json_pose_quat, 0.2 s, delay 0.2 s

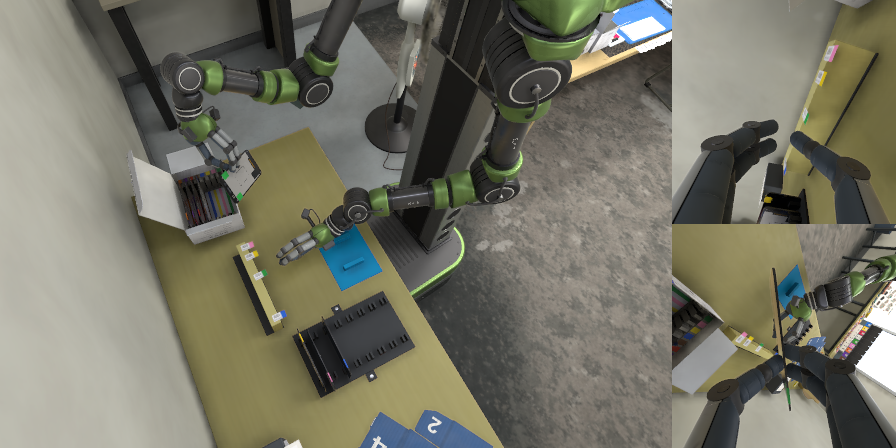R 546 -126 1063, -23 72 -66, -67 38 64, 0, tips 0 -7 145, 12 7 147, -12 7 146. L 538 88 894, 100 3 -1, -1 -17 -99, 13, tips 0 15 145, 12 -15 146, -12 -15 147. Base. Camera 673 537 1963, -25 -38 -89, -84 55 0
{"right": {"position": [0.546, -0.126, 1.063], "rotation": [0.049, -0.377, 0.829, 0.409], "gripper": 0.000, "thumb": [0.000, -0.007, 0.145], "index": [0.012, 0.007, 0.147], "middle": [-0.012, 0.007, 0.146]}, "left": {"position": [0.538, 0.088, 0.894], "rotation": [0.461, -0.553, 0.448, -0.530], "gripper": 0.013, "thumb": [0.000, 0.015, 0.145], "index": [0.012, -0.015, 0.146], "middle": [-0.012, -0.015, 0.147]}, "base": [0.000, 0.000, 0.000]}

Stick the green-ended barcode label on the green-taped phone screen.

{"right": {"thumb": [0.000, 0.006, 0.138], "index": [0.012, -0.008, 0.140], "middle": [-0.012, -0.007, 0.139]}, "left": {"position": [0.554, 0.086, 0.876], "rotation": [0.483, -0.529, 0.478, -0.508], "index": [0.012, -0.014, 0.146]}}
